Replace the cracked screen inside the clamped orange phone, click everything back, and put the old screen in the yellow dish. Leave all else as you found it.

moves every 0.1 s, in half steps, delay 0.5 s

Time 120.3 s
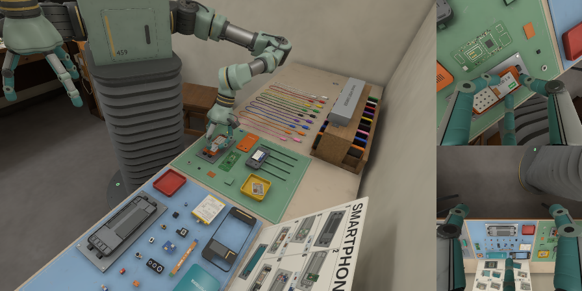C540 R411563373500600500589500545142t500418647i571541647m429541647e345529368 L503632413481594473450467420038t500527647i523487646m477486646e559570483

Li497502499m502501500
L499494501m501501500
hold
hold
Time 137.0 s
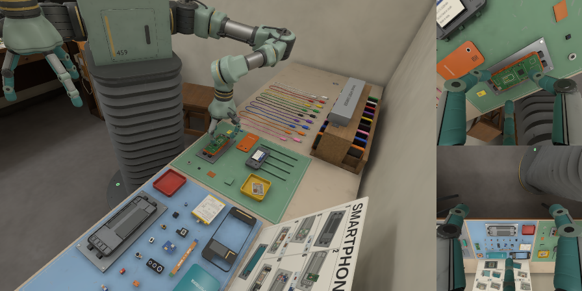C540 R410563373500600500589500545142t500418647i571541647m429541647e345529368 L508627422500600500445500417072t500545647i538478647m462478646e557560472

L515534527
L511534520
L505532511
L503532506
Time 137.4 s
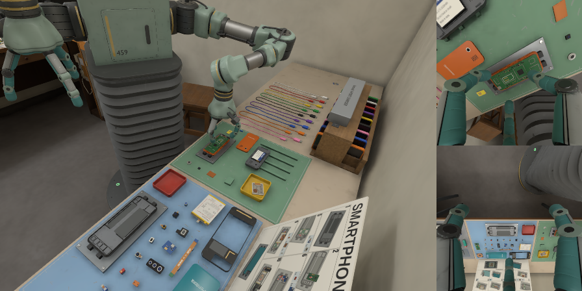C540 R411563373500600500589500545142t500418647i571541647m429541647e345529368 L508627422500600500445500416072t500544647i538478647m462478646e557560472

L503536506
L504542507t500501501
L504542510
L504538510t500504503
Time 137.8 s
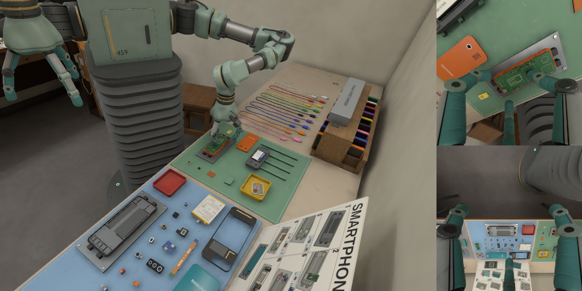C540 R411563373500600500589500545142t500418647i571541647m429541647e345529368 L511633425500600500445500417071t500544647i538478647m462478646e558562476

L504524510
L504506507t500505504
L499486501t500505504
L493468493
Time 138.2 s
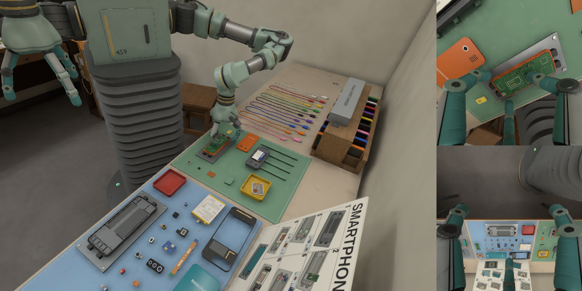C540 R410563373501600500589500545142t500418647i571541647m429541647e345529368 L510634425498600495444495417070t500541644i538478647m462478646e558564478

L486458483t500504502
L483456480t500499499
L486470486
Lt500498498
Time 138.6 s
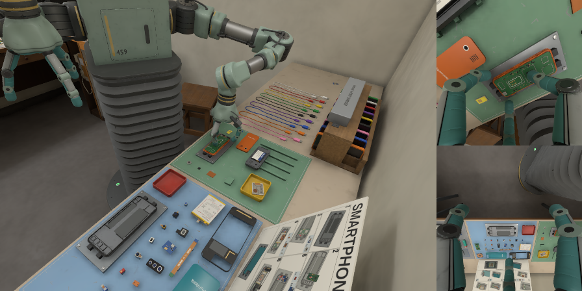C540 R410563373500600500589500545142t500418647i571541647m429541647e346530368 L511633425498600496445495417071t500543646i538478647m462478646e559564480

Lt500499499
hold
hold
hold
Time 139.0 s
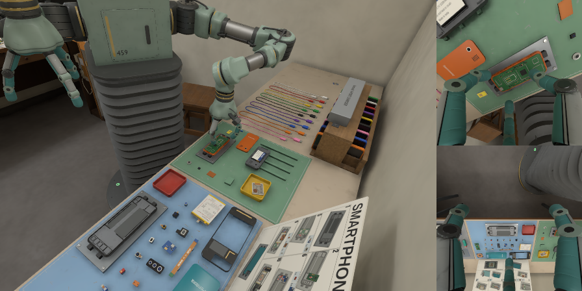C540 R411563373500600500589500545142t500418647i571541647m429541647e345529368 L509628422500600500445500417073t500546648i538478647m462478646e558561474

hold
hold
Lt500502501i502499501m498499501
Lt500511503i510494502m490495502
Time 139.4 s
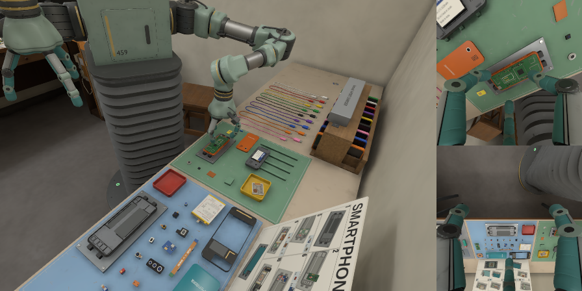C540 R411563373500600500589500545142t500418647i571541647m429541647e345529368 L508627422500600500445500416072t500544646i538478647m462478646e557560472

Lt500522503i521488502m479488502
Lt500531500i528484500m472484500
Lt500523498i523487498m477487498
Lt500516497i513493497
Lt500507498m495497498
Lt500503499i502499499
hold
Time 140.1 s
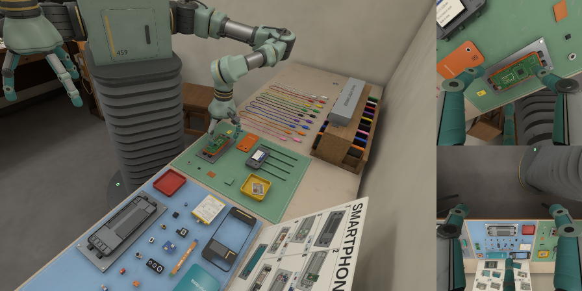C540 R411563373500600500589500545142t500418647i571541647m429541647e345529368 L508627422500600500445500417106t500561650i553469650m447470649e557560472

L501498504500502500500t500488500i493504500m507504500
L503498509500510500500t500487500i490506500m511506500
L505498514500516500500t500489500i491505500m510506500
L505498517500520500500t500493499i491505499m509505499
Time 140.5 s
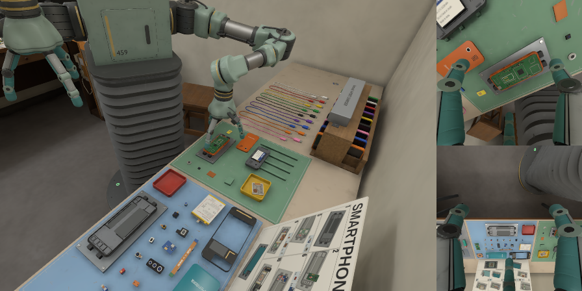C540 R411563373500600500589500545142t500418647i571541647m429541647e345529368 L508627422500600500445500416142t500582647i570459647m430459647e557560472

L507498519500520500500t500495500i491505500m510505500
L508498517500520500500t500495500i491505500m510506500
L508498517500520500500t500494500i490506500m510506500
L507498516500520500500t500493500i491505500m510506500
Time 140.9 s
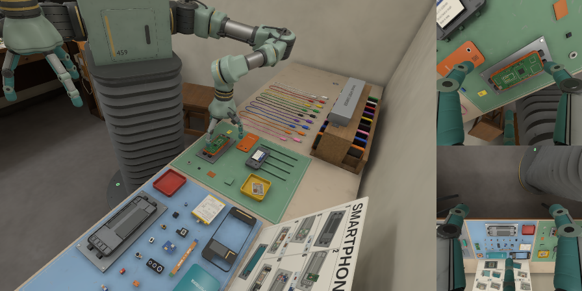C540 R411563373500600500589500545142t500418647i571541647m429541647e345529368 L509627422500600500442500418127t500571647i562464647m438464647e557560472

L505498517500520500500t500492500i490505500m510506500
L505498517500520500500t500492499i490506498m510506496
L507498519500520500500t500492500i490506495m510506492
L508498517500520500500t500492500i490506491m511506488
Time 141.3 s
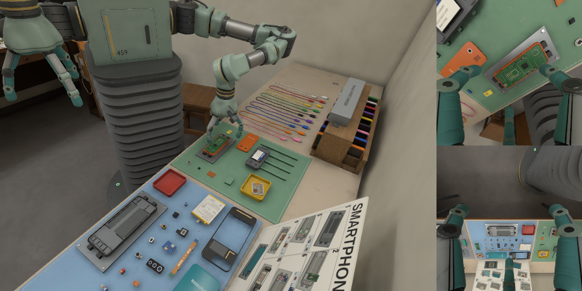C540 R411563373500600500589500545142t500418647i571541647m429541647e345529368 L510627425500600500433500426105t500563647i552470647m450471647e558559475

L508498517500520500500t500491499i489507488m511506490
L505498517500520500500t500488493i490506491m510506494
L505498517500520500500t500488490i491505495m509505498
L505498517500518500500t500488488i492505498m505503499
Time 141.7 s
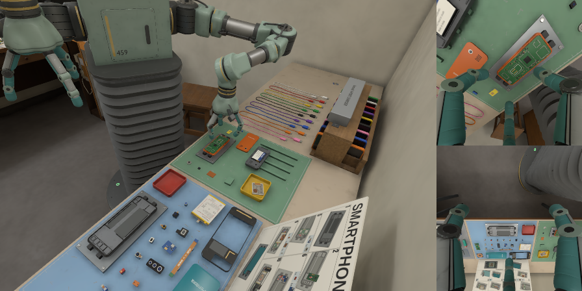C540 R411563373500600500589500545142t500418647i571541647m429541647e345529368 L511627428500600500424500435079t500553646i539477646m463479644e559558478

L508498517500518500500t500489492i495503499m505503499
L507500519500520500500t500492496i496502500
L507500519500520500500t500494499m502501500
L505498517500520500500t500495500
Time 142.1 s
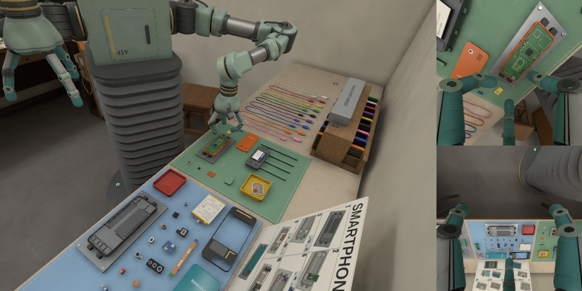C540 R411563373500600500589500545142t500418647i571541647m429541647e345529368 L513627431500600500417500445049t500540642i526485634m476486633e560557481

L507498516499520499500t500496500
L507498516500520500500t500497499i498501499m502501499
L507498516500520500500t500495497i494504496m506504496
L505498517500520500500t500499500i498501499m502501499
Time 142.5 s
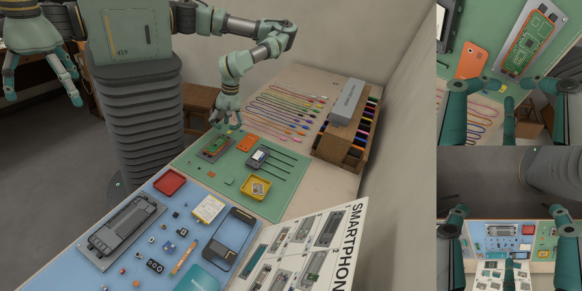C540 R411563373500600500589500545142t500418647i571541647m429541647e345529368 L514627433500600500411500455031t500527633i519489633m482489632e561556484

L505498517500520500500t500500501i502499501m498499501
L507498519500520500500
L507498519500520500500
L505498517500520500500
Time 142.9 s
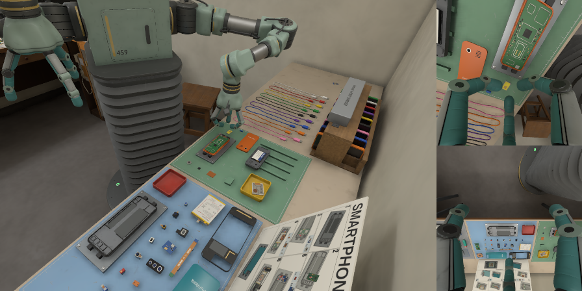C540 R411563373500600500589500545142t500418647i571541647m429541647e345529368 L516627436500600500406500466026t500522632i518490632m483490632e561555487

L507498516500520500500
L507498516500520500500
L508498517500520500500
L505498517500520500500
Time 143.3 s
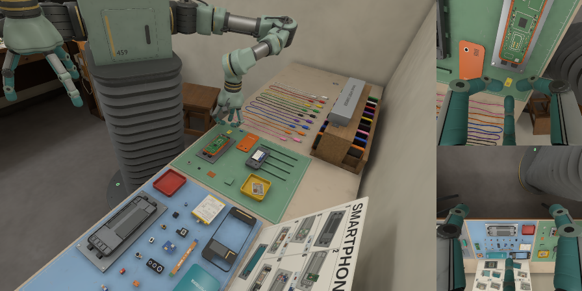C540 R411563373500600500589500545142t500418647i571541647m429541647e345529368 L517627439500600500402500478025t500521632i518490632m483490632e562554491

L505498517500520500500
L505500517500520500500
L505506514500516500500
L503516509
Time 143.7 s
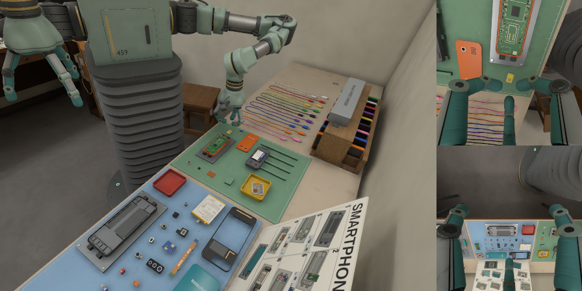C540 R411563373500600500589500545142t500418647i571541647m429541647e345529368 L518627441500600500400500491026t500521632i518490632m482490632e562554494

L500526506
L500530503
L499532501
L499532501
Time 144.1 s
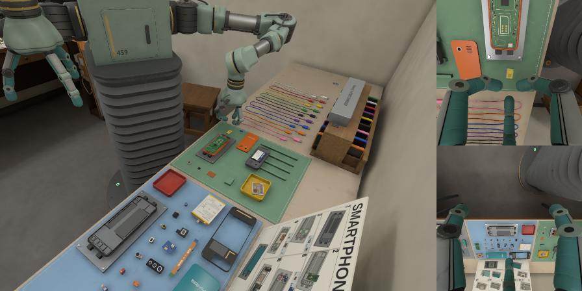C540 R411563373500600500589500545142t500418647i571541647m429541647e345529368 L520628444500600500400500503026t500521632i518490632m482490632e562553497

L499526501
hold
hold
hold
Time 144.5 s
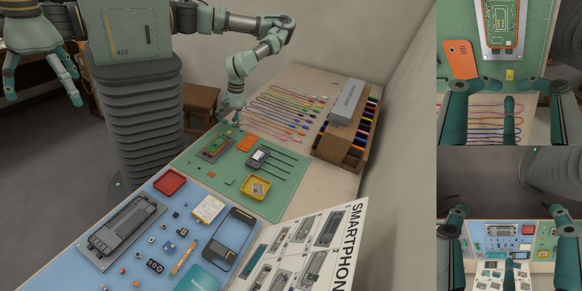C540 R411563373500600500589500545142t500418647i571541647m429541647e345529368 L520632445500600500400500505026t500521632i518490632m482490632e562555498

hold
L497510500499510499500
L496524499499518499500
L496528499
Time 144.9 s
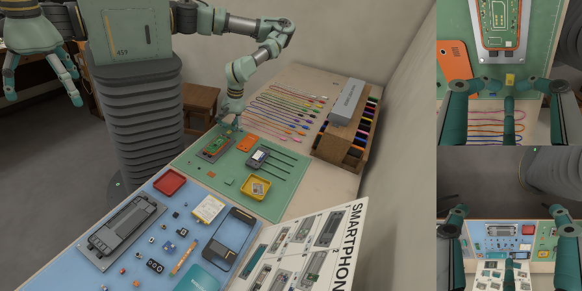C540 R411563373500600500589500545142t500418647i571541647m429541647e345529368 L520637445500600500400500505026t500521632i518490632m482490632e562557497

L494522500500510500500
L497512500
hold
hold
hold
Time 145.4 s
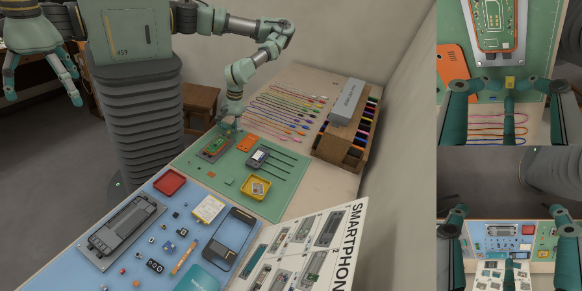C540 R411563373500600500589500545142t500418647i571541647m429541647e345529368 L520639445500600500401500512026t500521632i518490632m482490632e562558497

Lt500495500i496502500m504502500
hold
Lt500495500i496502500m504502500
Lt500499500i498501500m504502500
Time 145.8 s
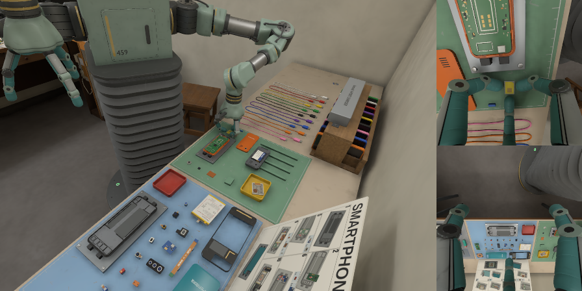C540 R411563373500600500589500545142t500418647i571541647m429541647e345529368 L519642444500600500401500514026t500521632i518490632m482490632e562560495

Lt500501500i499501500m500501500
Lt500499498i496503497m502502498
Lt500498498m503502498
Li497502498
Lt500497499m502501499
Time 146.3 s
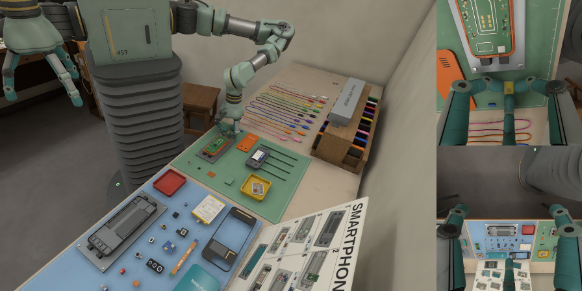C540 R411563373500600500589500545142t500418647i571541647m429541647e345529368 L519642444500600500401500514018t500517633i516491633m486492632e562560496

hold
Lm502501499
hold
hold
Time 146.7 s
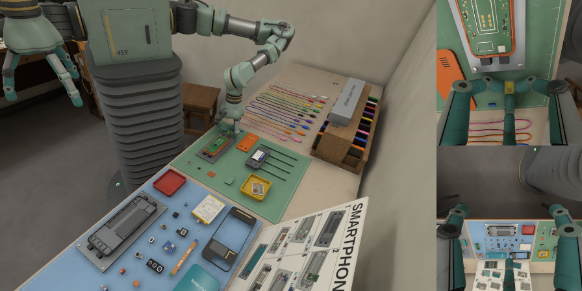C540 R411563373500600500589500545142t500418647i571541647m429541647e345529368 L520642444500600500401500514018t500518632i515491632m486493632e562560496

L499492501
L499486501e501488496
L499476501
L499468501
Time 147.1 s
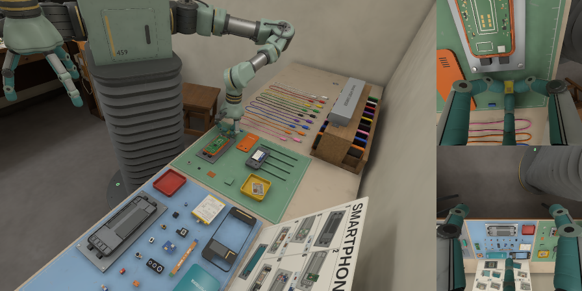C540 R411563373500600500589500545142t500418647i571541647m429541647e345529368 L519642444500600500401500514016t500517632i514491632m487493632e562560496

L499462501
L499462501
L500474503
hold
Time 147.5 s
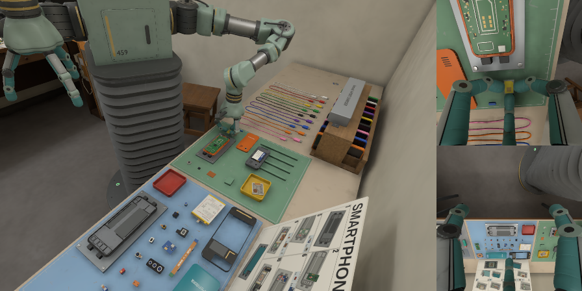C540 R411563373500600500589500545142t500418647i571541647m429541647e345529368 L520641444500600500401500514016t500517632i514491632m488493632e562559496

hold
L499496501
hold
L496496499
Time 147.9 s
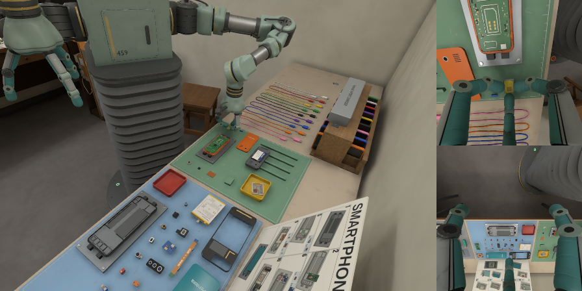C540 R411563373500600500589500545142t500418647i571541647m429541647e345529368 L520635444500600500401500514016t500517632i514491632m488493632e562556496

L490498487
L484498469
L473498443500498500500
L462498423
L456498414500496500500
L459498420
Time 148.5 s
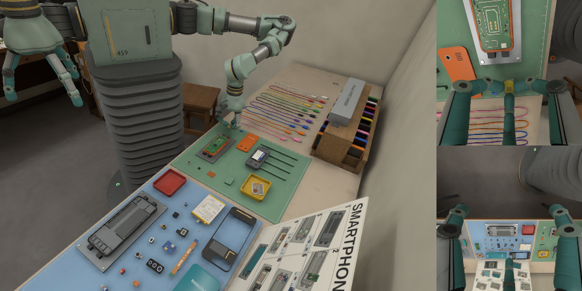C540 R411563373500600500589500545142t500418647i571541647m429541647e346529368 L520634445500600500401500514016t500517632i514491632m488493632e562555497

L470502440
L481506466
L490506484
hold
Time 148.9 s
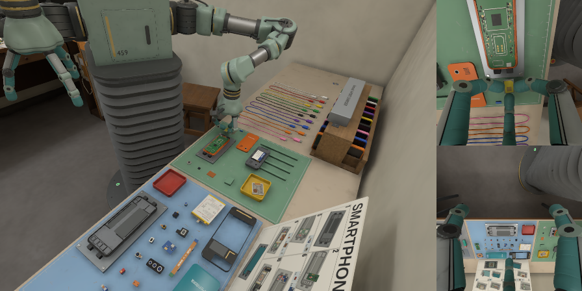C540 R411563373500600500589500545142t500418647i571541647m429541647e346529368 L516634436500600500401500514016t500517632i514491632m488493632e561556486

hold
hold
L500502503
L500504503
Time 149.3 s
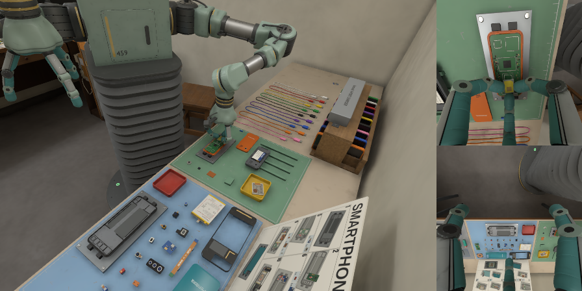C540 R410563373500600500589500545142t500418647i571541647m429541647e345529368 L510635424500600501401500512016t500517632i514491632m488493632e557557472

L500504503
Lm501500500
Lt500499500i499500500m501500500
Lt500501500i501500500m499500500
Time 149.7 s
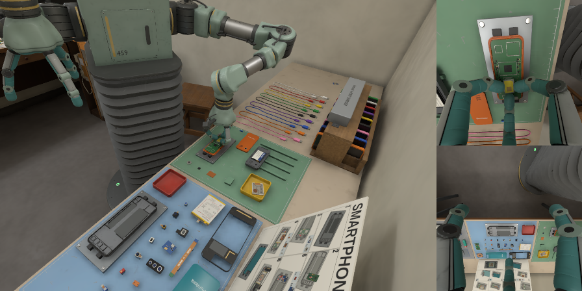C540 R411563373500600500589500545142t500418647i571541647m429541647e345529368 L509635423500600500401500512016t500517632i514491632m488493632e557558471

Lt500503500i502499500m498499500
Li503499500m497498500
Lt500502500i502499500m496498500
hold
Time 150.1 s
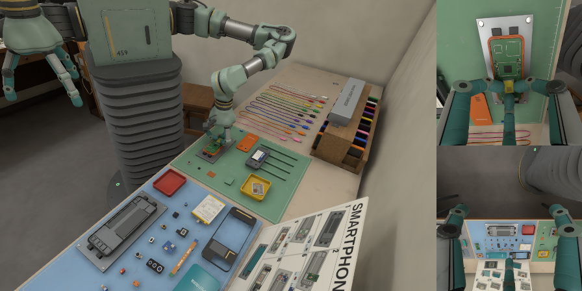C540 R411563373500600500589500545142t500418647i571541647m429541647e345529368 L509636423500600500401500512016t500517632i514491632m488493632e557558471

hold
Lm499499501
hold
hold
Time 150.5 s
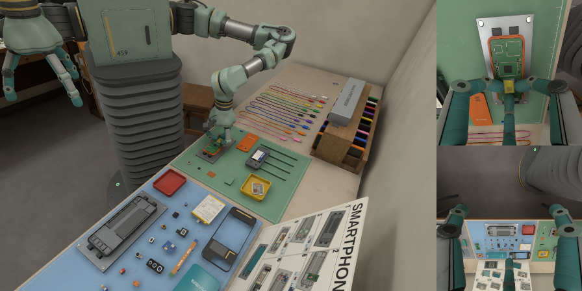C540 R411563373500600500589500545142t500418647i571541647m429541647e345529368 L510636423500600500401500512021t500519632i516490632m486492632e557558471

L499492501
L499486501t500496500i497502500m503502500
L499478501t500495500i496503500m504502500
L500476503t500495500m504502500
L500474503t500496500i496502500m504502500
L500474503t500496500i496502500m504503500
L499480501t500496500i496502500m504503500
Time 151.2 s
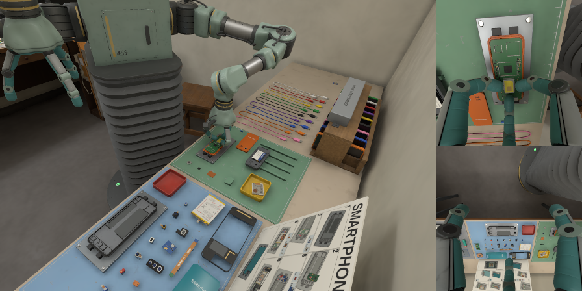C540 R411563373500600500589500545142t500418647i571541647m429541647e345529368 L509636423500600500401500512023t500520632i517490632m483490633e557558471

Lt500496500i496502500m504503500
Lt500496500i496502500m505502500
Lt500496500i496503500m505502500
Lt500495500i496503500m504502500
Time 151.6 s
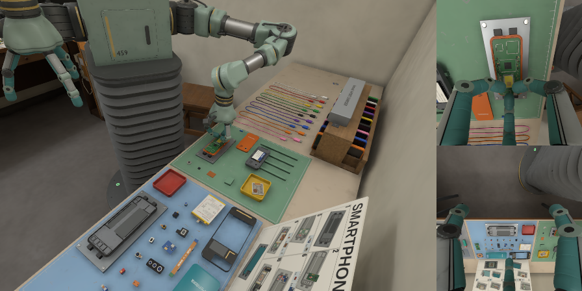C540 R411563373500600500589500545142t500418647i571541647m429541647e345529368 L510632423500600500401500512012t500513632i512493632m488493633e557556472

L499500501500498500500t500499499i498501498m503502498
L497514497500492500500t500497498i496502497m505503496
L496530493500488500500
L494536494500488500500
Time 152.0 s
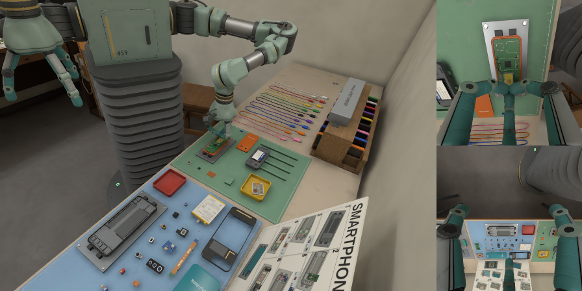C540 R411563373500600500589500545142t500418647i571541647m429541647e345529368 L509630423500600500401500512001t500508632i508495633m493496633e558555472

L497534497
L499528501
L500528503t500493496i491506494m510506493
Lt500484488i480512481m521512481
Lt500477480i472517468m529517467
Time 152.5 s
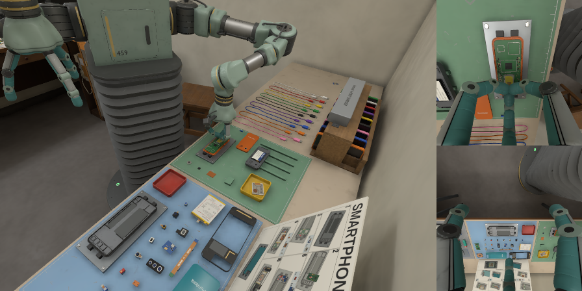C540 R411563373500600500589500545142t500418647i571541647m429541647e345529368 L509633423500600500400500509000t500507633i507496633m494496633e557556471

L500508500t500478480i472517467m529517466
L500490500t500479481i472516468m529517467
L500472500t500486488i479512479m521513478
L499460501t500501497i496503494m504503494
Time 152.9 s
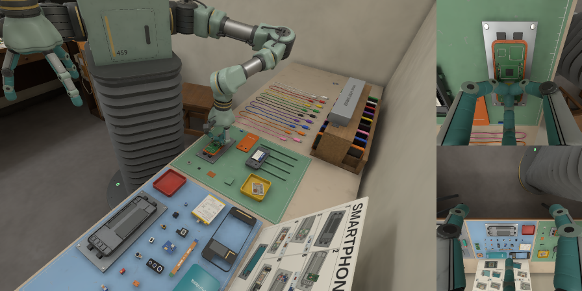C540 R410563373500600500589500545142t500418647i571541647m429541647e346529368 L509636422500600500400500505000t500507632i507495632m494496632e557559470

L499464504t500512500i509495500m491495500
Lt500513502i511493502m489493501
hold
hold
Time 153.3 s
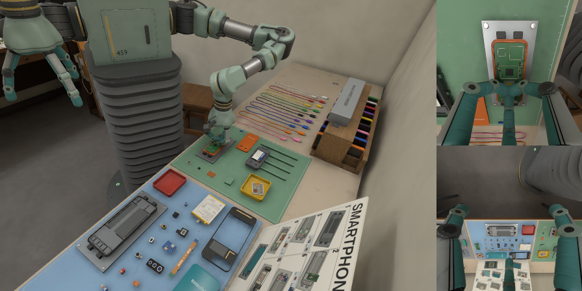C540 R411563373500600500589500545142t500418647i571541647m429541647e346530368 L509636422500600500400500505000t500505631i505497631m495497631e557559470

Lt500501500
L499498499500498500500t500503500i503498500m497498500
L496498487500486500500t500504500i504498500m496498500
L493498470500474500500
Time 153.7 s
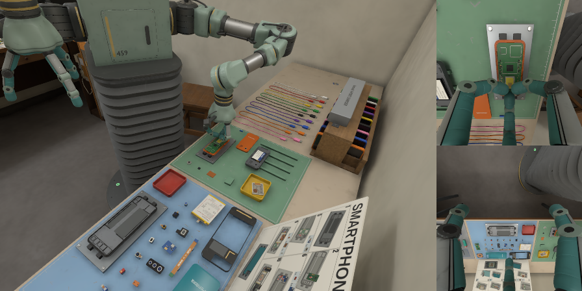C540 R410563373500600500589500545142t500418647i571541647m429541647e345529368 L509631422500600500400500506011t500515631i511494631m489494631e557556471

L491500456500462500500
L491502448500456500500
L491502445497454500500
L490502443497452500500
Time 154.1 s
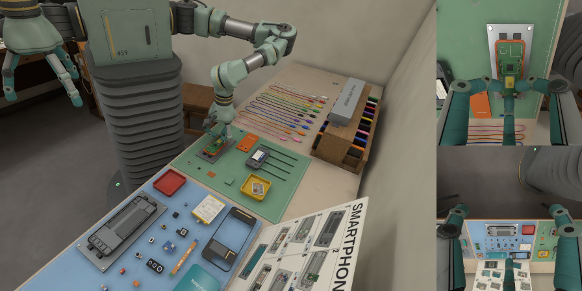C540 R411563373500600500589500545142t500418647i571541647m429541647e345529368 L509631422500600500400500505023t500520633i517490633m483490632e557556471

L490502446499452499500
L490502446500452500500
L490502446500454500500
L488502445500454500500
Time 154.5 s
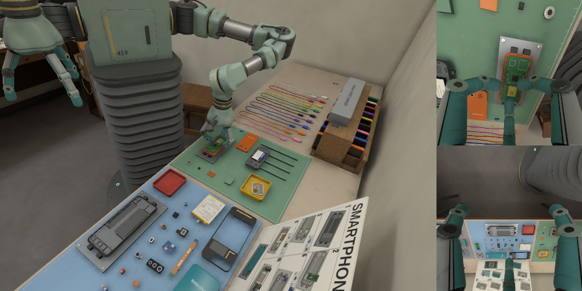C540 R411563373500600500589500545142t500418647i571541647m429541647e345529368 L508631415500600501401500486030t500523633i520489633m480489632e555557465

L491502445500454500500
L491502445497452500500
L491502445497452500500
L490504449499454499500
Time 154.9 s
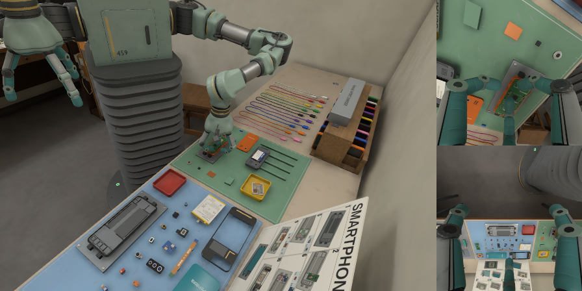C540 R411563373500600500589500545142t500418647i571541647m429541647e345529368 L506632405500600500409500458030t500523633i520489633m480489632e551560458

L492512457500464500500
L495520472500474500500
L497518486
L499508496
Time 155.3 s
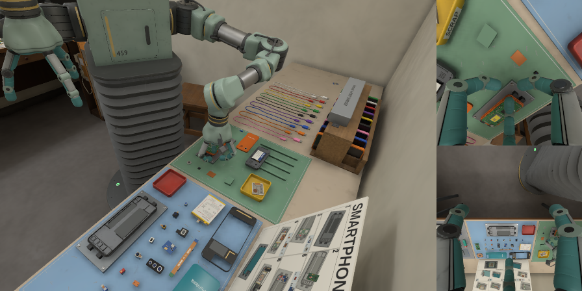C540 R410563373500600500589500545142t500418647i571541647m429541647e345529368 L504633395500600500425500434030t500523633i520489633m480489632e546563451

hold
hold
hold
hold
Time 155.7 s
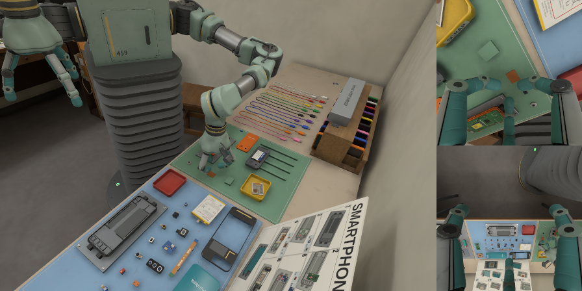C540 R410563373500600500589500545142t500418647i571541647m429541647e345529368 L503635387500600500443500418030t500523633i520489633m480489632e542566445

L499510501500502500500
L500524500500504500500
L499530501
L499524501
hold
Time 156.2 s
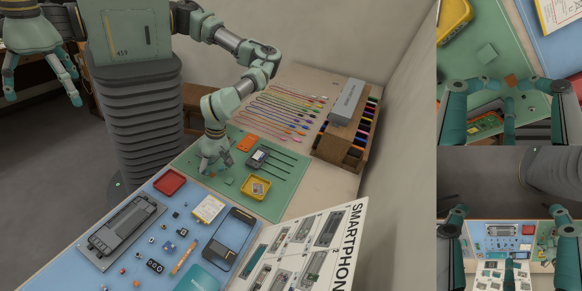C540 R410563373500600500589500545142t500418647i571541647m429541647e345529368 L503637386500600500445500417030t500523633i520489633m480489632e541567444

hold
L501498501
Lt500494500i496502500m503502500
Li495502500m504502500
